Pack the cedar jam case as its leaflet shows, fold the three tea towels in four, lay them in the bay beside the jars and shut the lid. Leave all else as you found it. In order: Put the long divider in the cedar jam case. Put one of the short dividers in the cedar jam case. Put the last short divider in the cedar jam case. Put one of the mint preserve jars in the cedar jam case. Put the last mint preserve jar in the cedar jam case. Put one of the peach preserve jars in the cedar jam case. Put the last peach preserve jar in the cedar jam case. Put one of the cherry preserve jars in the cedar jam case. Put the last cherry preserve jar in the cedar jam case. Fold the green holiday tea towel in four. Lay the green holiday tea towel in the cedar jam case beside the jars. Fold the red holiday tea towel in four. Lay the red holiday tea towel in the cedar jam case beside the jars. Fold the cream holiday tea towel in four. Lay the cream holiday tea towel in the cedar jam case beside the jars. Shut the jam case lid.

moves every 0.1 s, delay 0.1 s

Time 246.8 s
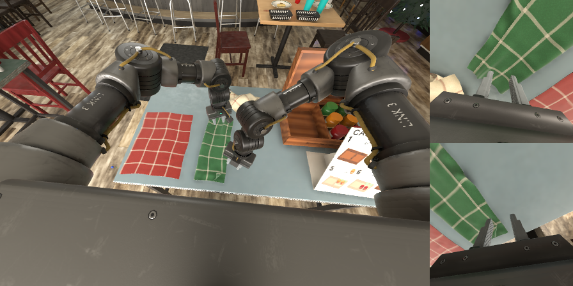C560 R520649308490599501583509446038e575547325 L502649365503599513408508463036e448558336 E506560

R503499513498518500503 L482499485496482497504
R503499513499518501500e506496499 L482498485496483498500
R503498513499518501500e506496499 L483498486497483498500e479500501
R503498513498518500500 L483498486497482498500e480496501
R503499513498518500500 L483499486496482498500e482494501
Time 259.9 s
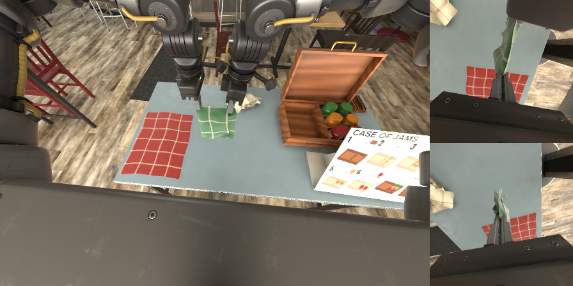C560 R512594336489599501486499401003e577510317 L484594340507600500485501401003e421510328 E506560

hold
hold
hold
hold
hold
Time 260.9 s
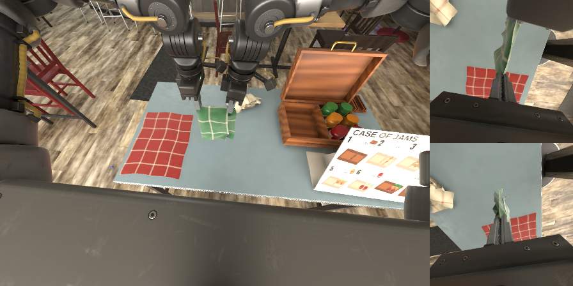C560 R512594336489599501486499401003e577510317 L484594340507600500485501401003e421510328 E506560

hold
hold
hold
hold
hold
hold
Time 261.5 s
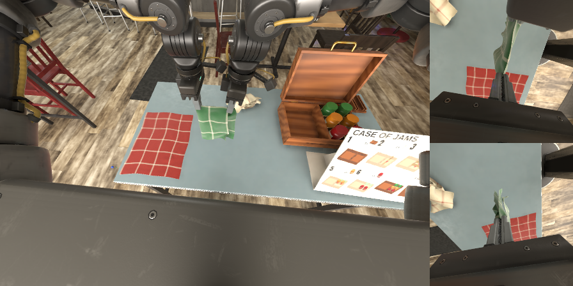C560 R512594336489599501486499401003e577510317 L484594340507600500485501401003e421510328 E506560

hold
B501500498
B507500489
B516500475
R502501502 L502501502 B525499460
R504502504 L504502504 B532498448
L504501503 B539498439
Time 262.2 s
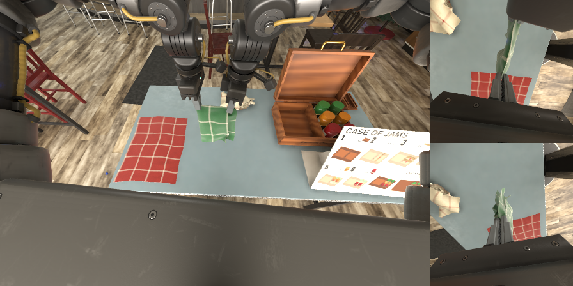C560 R512594336490599501486500401003e580510318 L485594340507600500485501401003e425510333 E506560

B544497433
B546497428
R501500499 L501500500 B546497428
B544497431
B540497436
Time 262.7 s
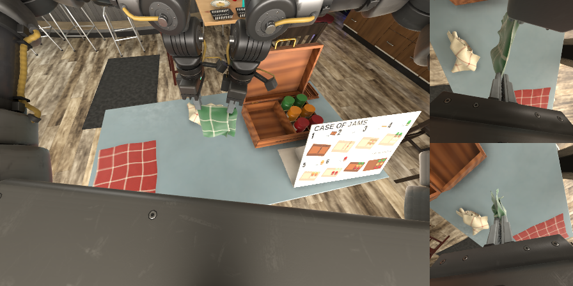C560 R512594335489599501486499401003e580510317 L485594340507600499485500401003e425510332 E506560

B535498445
B528499457
R498498498 L498498497 B520499470
R497498498 L497498497 B510499483
L497499497
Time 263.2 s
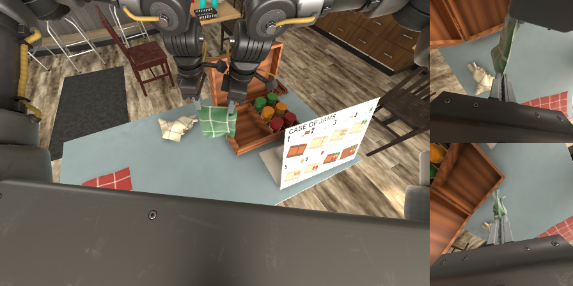C560 R512594335489599501486499401003e577510317 L484595339506600499485500401003e421510328 E506560

R498499497 L497499497
hold
R500500500
hold
hold
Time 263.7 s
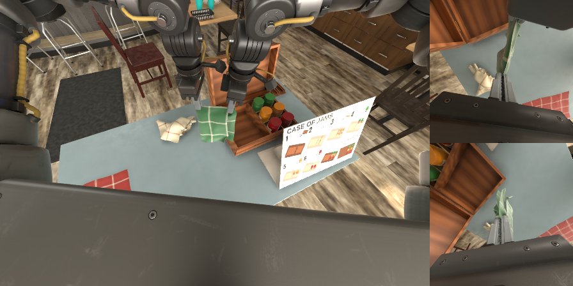C560 R512594336489599501486499401003e577510318 L484594340507600500485501401003e421510329 E506560

hold
hold
hold
hold
E493492
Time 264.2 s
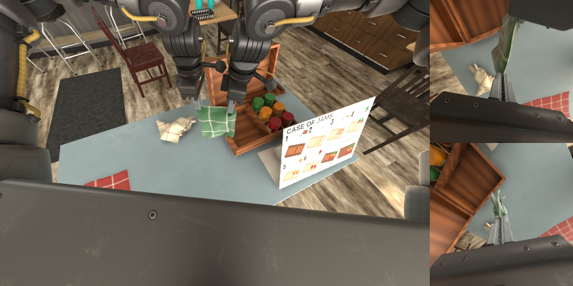C560 R512594336489599501486499401003e577510318 L484594340507600500485501401003e421510329 E506560

E481480
E474473
hold
hold
hold
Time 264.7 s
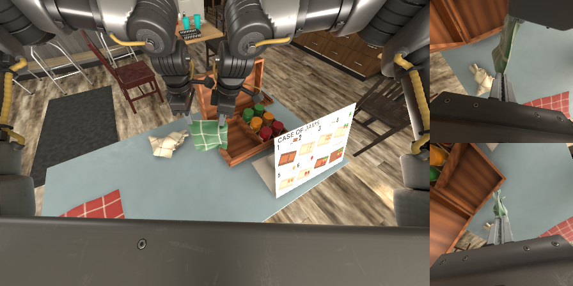C555 R503596335489599500494499400003e569512322 L475596336507600500494501400003e413512320 E501555

hold
hold
hold
hold
hold
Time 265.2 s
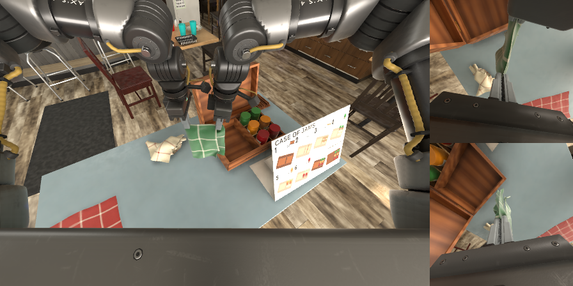C554 R502596335489599500495499400003e568512323 L474596336507600500495501400003e412512319 E500554

hold
hold
hold
hold
hold
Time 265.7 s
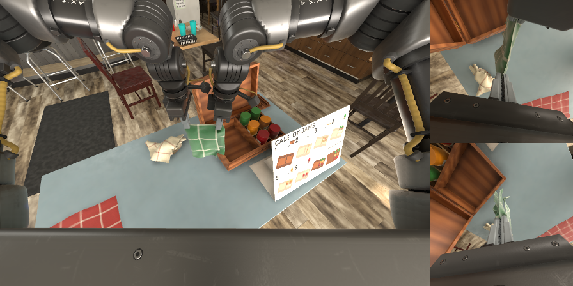C554 R502596335489599500495499400003e568512323 L474596336507600500495501400003e412512319 E500554

hold
hold
hold
hold
hold
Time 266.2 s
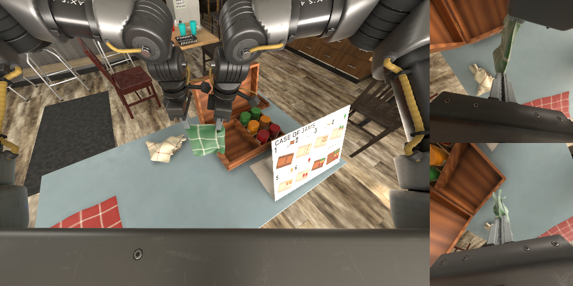C554 R502596335489599500495499400003e568512323 L474596336507600500495501400003e412512319 E500554

hold
hold
hold
hold
hold
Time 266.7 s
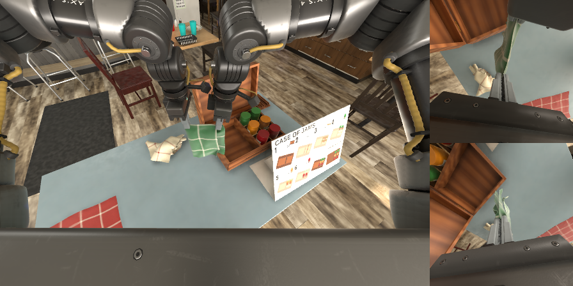C554 R502596335489599500495499400003e568512323 L474596336507600500495501400003e412512319 E500554

hold
hold
hold
hold
hold
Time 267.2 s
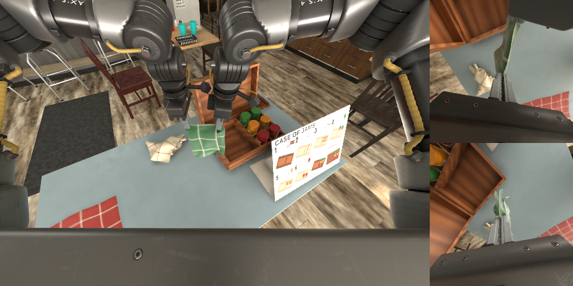C554 R502596335489599500495499400003e568512323 L474596336507600500495501400003e412512319 E500554

hold
hold
hold
hold
hold
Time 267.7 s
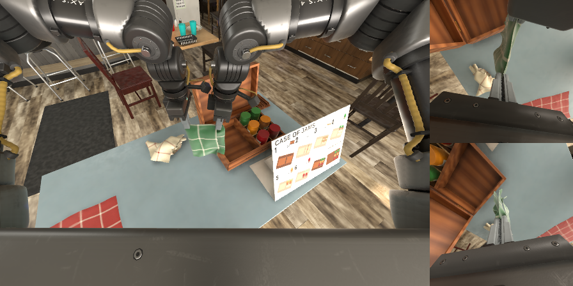C554 R502596335489599500495499400003e568512323 L474596336507600500495501400003e412512319 E500554

hold
hold
hold
hold
R501500501 L501499501
R501499504500499500500 L502499502500499500500e503494498
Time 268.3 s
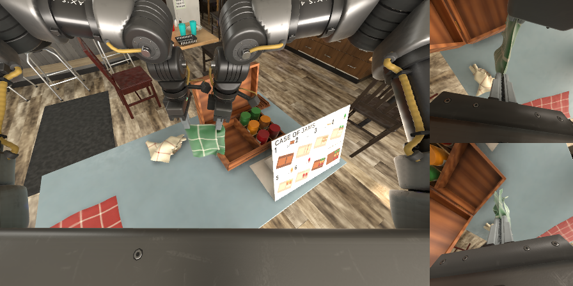C554 R502596335489599500495499400003e568512323 L474596336507600500495501400003e412512319 E500554

R503498508501497500500 L503498505501497500500e506490497
R504497511501496500500 L505497507501496500500e507490497
R506497514501495500500 L507496510501495500500
R507497518501494500500 L508495512502494500500
R509496521502493500500 L509495514502493500500
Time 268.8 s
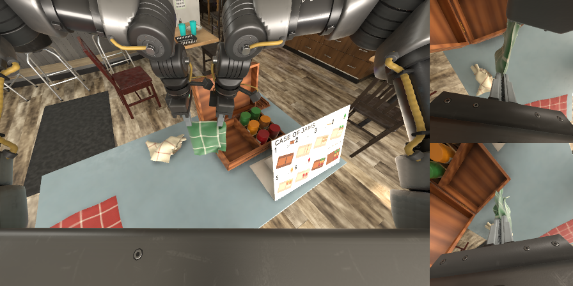C554 R504595340489599500502500400003e569511323 L476595340506600502501502400003e417508318 E500554

R510495524502492500500 L510495515502492500500
R510495524502491500500 L511496516502491500500
R511496524502491500500 L511496516502491500500
R511497524502492501500 L512497516502492500500
R511498524502492501500 L513498515502492500500
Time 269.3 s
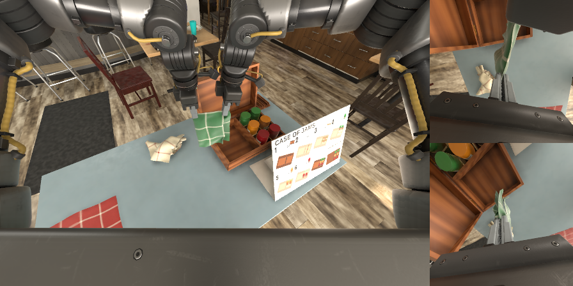C554 R509593352489599501517503401003e570510322 L481593347506600506516505401003e424508319 E500554

R512499524502492500500 L514499515502492500500
R513499523502492500500 L514499516502492501500
R512500522503492501500 L515500516503492501500
R513501522503492501500 L515500515503492501500
R513501522502493500500 L516501514503492500500
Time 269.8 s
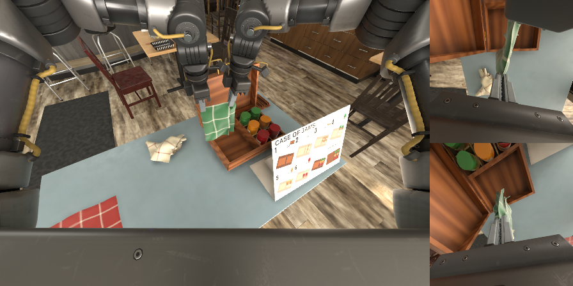C554 R515592364487599503530507405003e571511322 L489592355504599510529508405003e434510321 E500554

R513501522502493500500e497499500 L515501515502492500500
R512501522503492501500 L515501515502492501500
R512501522503492501500 L515501515502493501500
R511503520502493501500 L514503514503494501500
R509505518502494501500 L511505513503494501500
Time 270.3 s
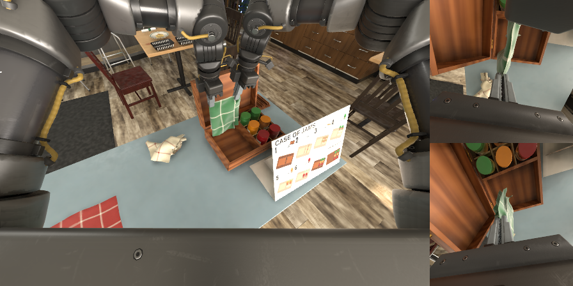C554 R521593375485599505543511410003e569512323 L496593363501599513541512410003e446513321 E500554

R506507516502495501500 L508507512503495501500
R503509514503497501500 L505509511502496501500
R500512511503498501500 L501512510502497501500
R499514509 L499514508503498501500
R498516507502499501500 L498515507
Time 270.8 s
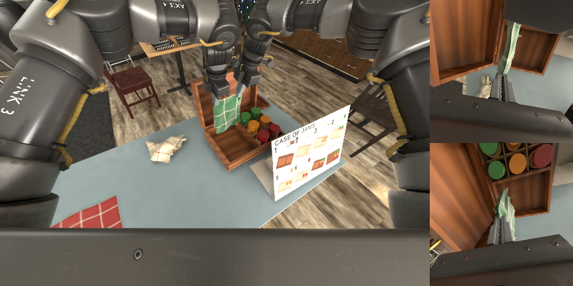C554 R523598383483598507548515414003e568517325 L499598369498599517548516414003e452517322 E500554

R497516507 L497516506502500501500e502507502
R496516505502500501500 L497516506
R497515505502500501500 L497516505502500501500
R497515505 L497515504
R498515505501500501500 L497515504
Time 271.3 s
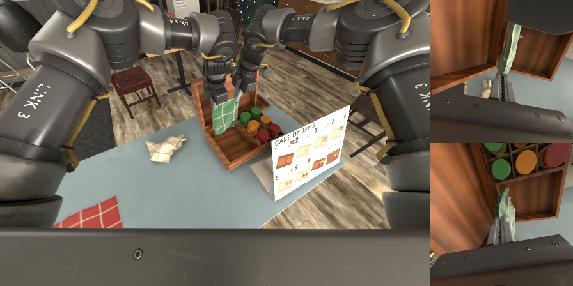C554 R521607386482598510548518414003e567523327 L497607372496598520548520414003e452522324 E500554

R497514504 L498514504501500500500
R498513503501500500500 L498513504
R498510502 L499510503
R499508502501500500500 L499507502
R499505501 L499505501
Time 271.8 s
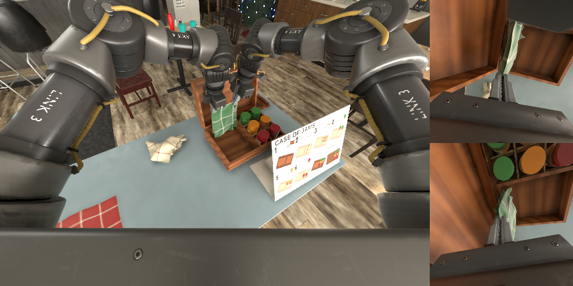C554 R520613388481598511548519414003e566528328 L497613374496598521548520414003e453526325 E500554

R499503501 L499504500
hold
R500501500
hold
hold
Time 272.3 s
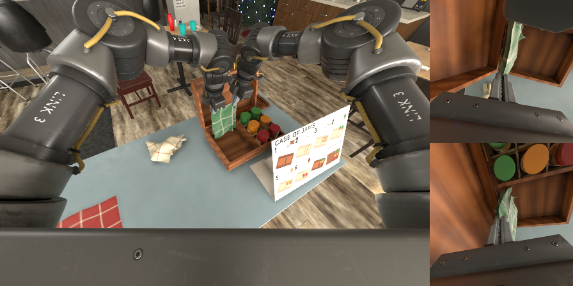C554 R520614388481598511548519414003e566529328 L496614374496598521548520414003e452527325 E500554

hold
hold
hold
hold
hold
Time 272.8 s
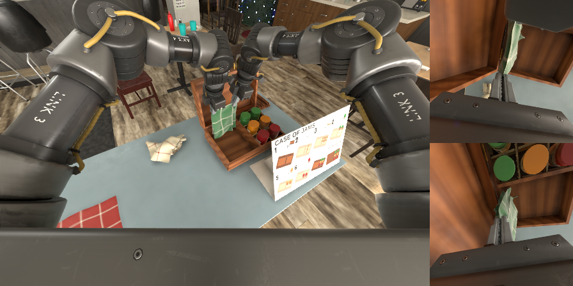C554 R520614388481598511548519414003e566529328 L496614374496598521548520414003e452527325 E500554

hold
hold
hold
hold
hold
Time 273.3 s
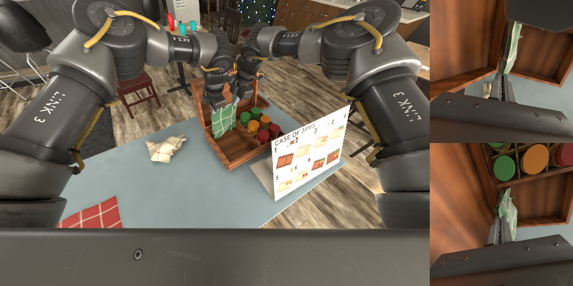C554 R520614388481598511548519414003e566529328 L496614374496598521548520414003e452527325 E500554

hold
hold
hold
hold
hold
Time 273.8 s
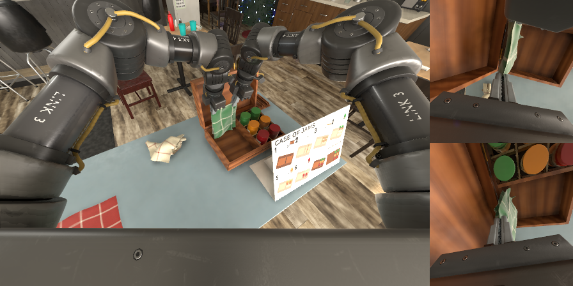C554 R520614388481598511548519414003e566529328 L496614374496598521548520414003e452527325 E500554

hold
hold
hold
R500501500 L500501501501500501500
R499502500 L499502501
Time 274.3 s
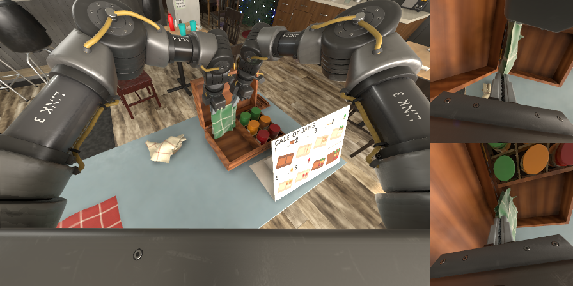C554 R520614388481598511548519414003e566529328 L496614374496598521548521415003e453527325 E500554

R499504500501500501500 L500504500
R500505500 L500505499501500500500
R502507497502500501500 L502507497502500501500
R504507493 L504507493
R506506488502500501500 L506506489501500501500
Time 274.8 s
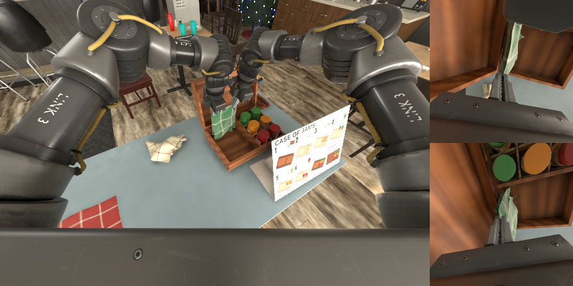C554 R521617387480597513548521415003e570530328 L497617373494597523547523415003e454528325 E500554

R508505485 L508505486501500501500
R509505484e519496497 L508505484
R509505484500499501500 L508506484501500500500
R508506484 L508507484
R509507484 L509508483
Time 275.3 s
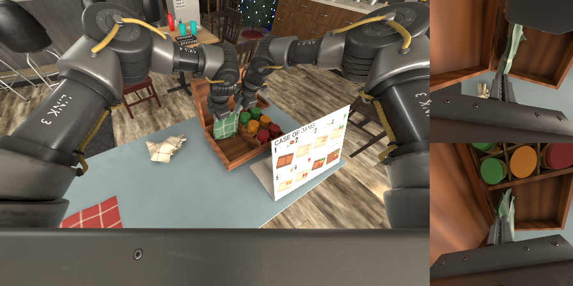C554 R525620379479597515548523415003e580529327 L501620366494597525547525415003e455529325 E500554

R509509483500500500500 L510509483
R510510483 L510510483499500500500
R510511483499500499500 L510511483
R509512483498500499500 L509512482499500499500
R509513482498500499500 L509513482498500499500
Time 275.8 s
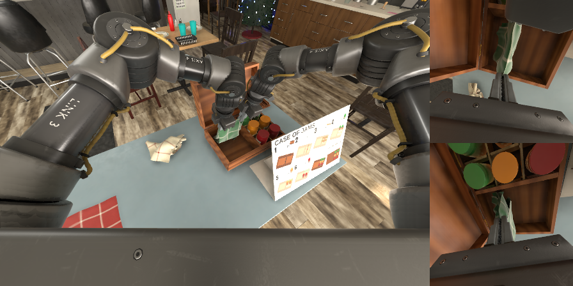C554 R530625371479597513548522415003e587531326 L506625357494597524547524415003e457533325 E500554

R509513483498500499500 L509513483
R510513483498500499500 L509513483498500499500
R509514484498500499500 L509514483498500499500
R508516485498500499500e506505499 L508515485498500498500
R507517486497500498500 L508516487497500498500
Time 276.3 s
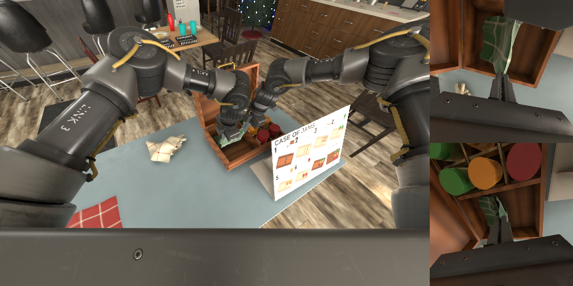C554 R534633363481598510548518414003e592534325 L511633349496598521547520414003e460538325 E500554

R507518487497500498500 L506518488497500498500
R507518488497500498500 L506519488497500498500
R507519488497500498500 L507519488497500498500
R507519488497500498500 L507519488497500499500
R506519489497500498500 L506519489497500499500
